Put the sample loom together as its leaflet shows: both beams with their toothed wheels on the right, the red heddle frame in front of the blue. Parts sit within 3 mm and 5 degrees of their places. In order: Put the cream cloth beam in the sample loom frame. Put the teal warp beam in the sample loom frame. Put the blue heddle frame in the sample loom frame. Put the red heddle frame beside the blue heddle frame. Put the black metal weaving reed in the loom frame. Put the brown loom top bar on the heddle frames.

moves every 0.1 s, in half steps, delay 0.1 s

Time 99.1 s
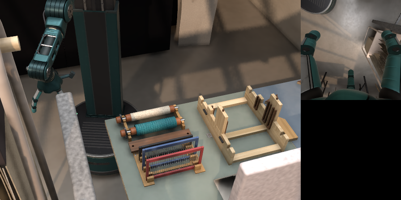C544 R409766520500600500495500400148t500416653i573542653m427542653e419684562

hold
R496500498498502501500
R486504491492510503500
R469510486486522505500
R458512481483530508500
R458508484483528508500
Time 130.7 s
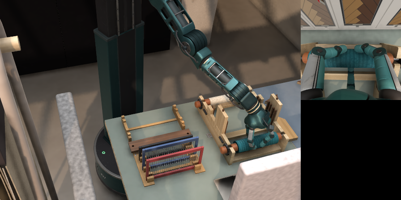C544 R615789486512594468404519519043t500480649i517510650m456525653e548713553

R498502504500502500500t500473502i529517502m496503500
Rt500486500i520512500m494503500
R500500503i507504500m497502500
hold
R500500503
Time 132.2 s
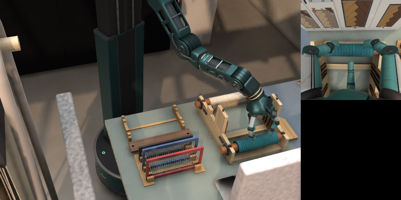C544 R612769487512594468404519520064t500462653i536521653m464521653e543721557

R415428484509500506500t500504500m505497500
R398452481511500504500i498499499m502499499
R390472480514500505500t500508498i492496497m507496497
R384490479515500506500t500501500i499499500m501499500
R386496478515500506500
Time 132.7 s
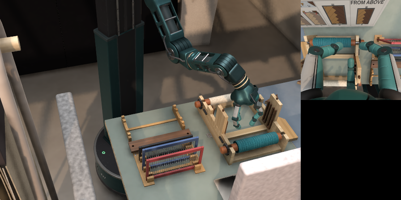C544 R591753484509597476403514521042t500471652i526515652m474515651e534723553

R385500476514500505500t500497501
R384500479514500505500
R384500479514500505500
R384500479514500505500
R384500479512500506500
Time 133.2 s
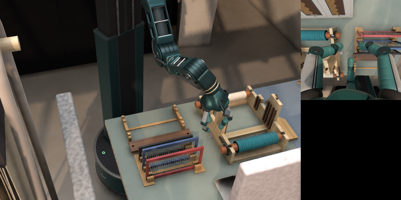C544 R561752479505599487403508522043t500470652i526515652m474515652e521723547

R390500480512500506500
R404502482512500506500
R418508484511500504500
R436522488508500504500
R448538491
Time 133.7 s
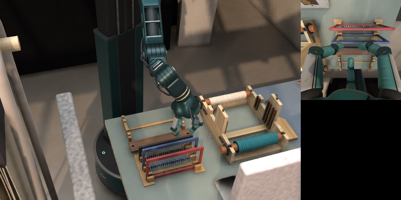C544 R535753474501600497403502523043t500470652i526515652m474515652e510720541

R468546494504502502500
R483542498
R497526500
hold
hold
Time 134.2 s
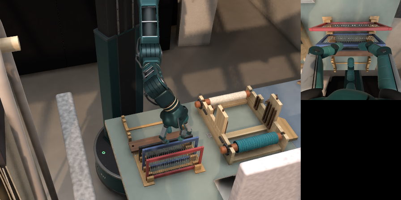C544 R527762473500600501403500523043t500470652i526515652m474515652e506720541

hold
R500516500498498501500t500503500i498499500m502499500
R501532502t500505500i496497500m504498500
R501548502499498498500t500505500
R501550502t500505500i496497500m504498500
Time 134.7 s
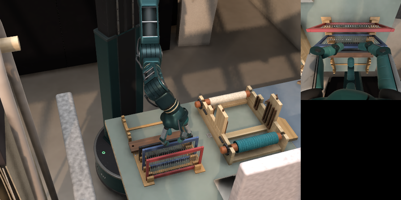C544 R527765473499600500403499523039t500473652i524514653m475514652e506721542

R498546501t500505500i496497500m504498500
R498532501t500505500i496497500m504498500
R500518500t500505500i495497500m504498500
Rt500505500i495497500m504498500
Rt500505500i495497500m504498500
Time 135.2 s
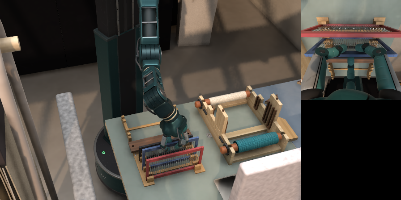C544 R527775473500600500402500522024t500481653i518510653m481511652e506723543

Rt500505500i495497500m504498500
Rt500505500i495497500m504498500
Rt500505500i495497500m504498500
Rt500505500i495497500m501500500
Rt500506500i499499500
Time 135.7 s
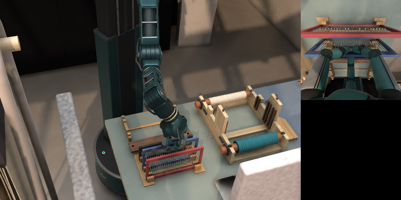C544 R527775473500600499402500522010t500488653i510506653m486508653e506723543

Rt500506499i500500499
Rt500505496i492495495m509495495
Rt500510493i485491491m517490491
Rt500513491i480489487m522487487
Rm521488488
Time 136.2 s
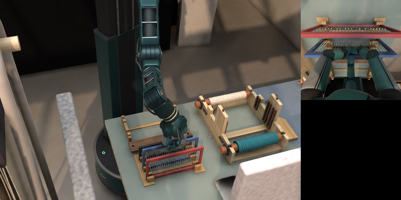C544 R527775473500600500402500522003t500493651i506503651m486508652e506723543

R500496500
R500484500i483490488
R500470500
R500454500
R500442500
R500432500
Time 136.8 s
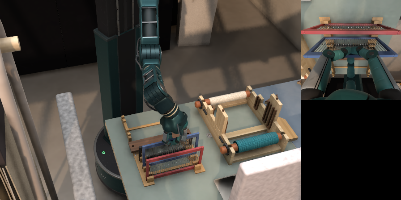C544 R527768473500600499402500522003t500493651i506503651m486508652e506722543

R500430500
R500440500
R500456500
R500478500
hold
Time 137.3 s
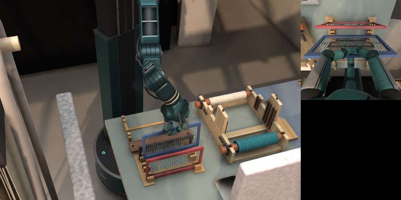C544 R527754473500600499402500522003t500493651i506503651m486508653e506719540

hold
hold
R515484506
R531468514497500500500
R548448521
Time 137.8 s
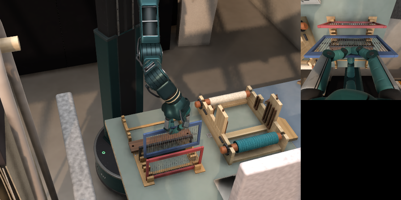C544 R529752474500600499402501522003t500493651i506503651m486508653e506719539

R560436527498500497500
R570426530498500497500
R574426535498500497500
R579432536
R585440536
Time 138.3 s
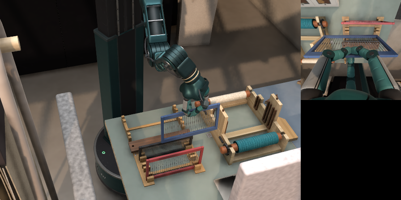C544 R545735481502600496403503522003t500493651i506503651m486508653e514718539

R589452538
R594462542502500499500
R597476542504502499500
R600484543
R602494543504500499500
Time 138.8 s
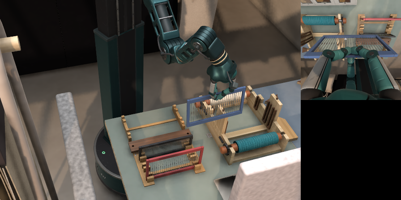C544 R566725490503600497403503523003t500493651i506503651m486508653e529713540

R602498543506498501500
R601500544506500501500
R600500543506500501500
R596498541
R589498538504500502500
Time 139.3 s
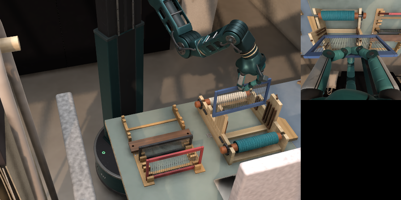C544 R595725502501600503403501523003t500493651i506503651m486508653e544709545

R571500532503500500500
R552504523503500500500
R531512514503500500500
R516518508503500500500
R507514502
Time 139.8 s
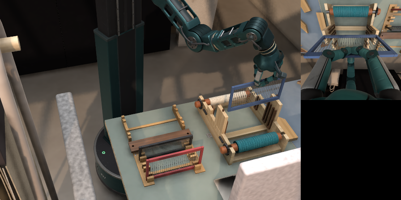C544 R609726509500600506403498523003t500493651i506503651m486508653e553704549

hold
hold
hold
R497504500502500499500
R497508500503500498500
R496510498502500496500
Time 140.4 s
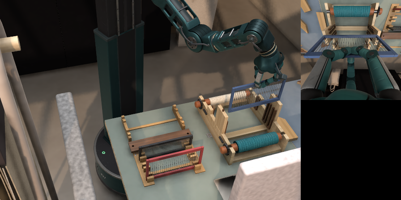C544 R610728509500600506403499523003t500493651i506503651m486508653e553705549

R496510498
R496508498
R497506500
R500508500498500504500
R506512501498500507500
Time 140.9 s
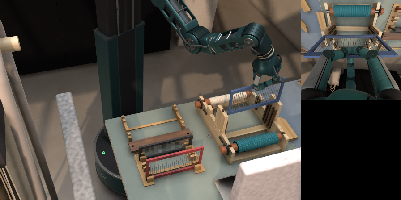C544 R609730509502600507403500523003t500493651i506503651m486508653e552707550

R510516503498500507500
R508520504499500506500
R505522504
R501522502
R500520500
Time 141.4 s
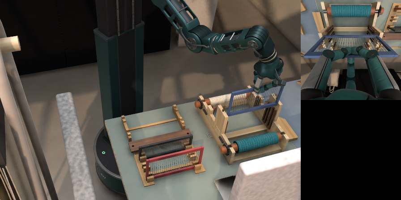C544 R611735509497600506403496523003t500493651i506503651m486508653e553707551

R500518500
hold
hold
hold
R499500498
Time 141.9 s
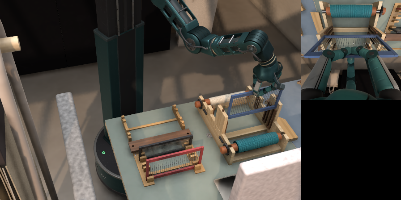C544 R611738509497600506403496522003t500493651i506503651m486508653e553708552

R499502498498500501500
R499508498
R500516500
R500530500
R498544501
R498560501
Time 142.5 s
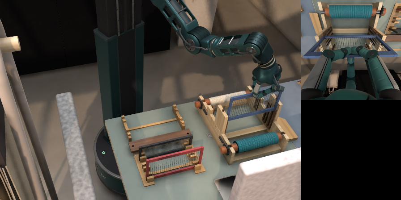C544 R611742509497600505403496523003t500493651i506503651m486508653e552709552

R500570500
R500572500
R500570500
R500556500
R498544501
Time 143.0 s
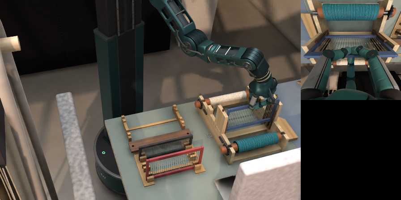C544 R611759509496600506403495523003t500493651i506503651m486508653e549714555

R500530500
R500524500
R500514500
hold
hold
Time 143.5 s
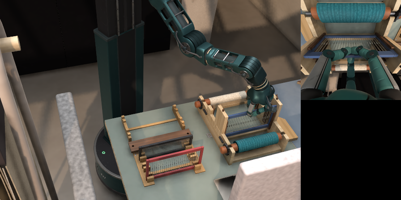C544 R611767509497600505403495523003t500493651i506503651m486508653e548716556

Rt500512493m520489488
Rt500504496i491495493m513493492
R500502500t500490500i507504499m500500497
Rt500480501i517510501m490506500
Rt500479502i519511502m489506500
Rt500488501i515509502m490506501
Ri506503501m496502501
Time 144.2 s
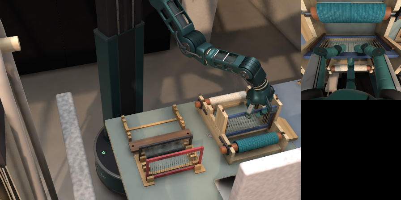C544 R611767509497600505403496523031t500475652i519511652m479512652e548716556

hold
hold
hold
R500478500t500498500i501501500m499501500
R497456500
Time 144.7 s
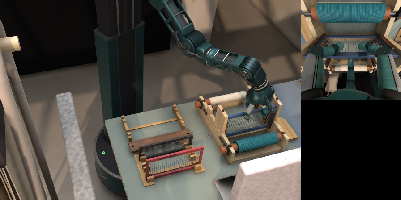C544 R611767509497600505403496523041t500471652i525514653m475514653e548716556

R492444496t500499500
R483452490
R471466482
R457480472500500500500
R437492462
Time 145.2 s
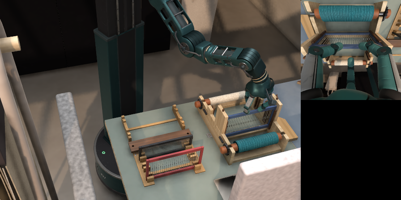C544 R606756507497600505403496523044t500470652i526515653m474515653e548715554

R422498453499500498500
R409502446
R403500440499500498500
R400500440
R400500440497500500500
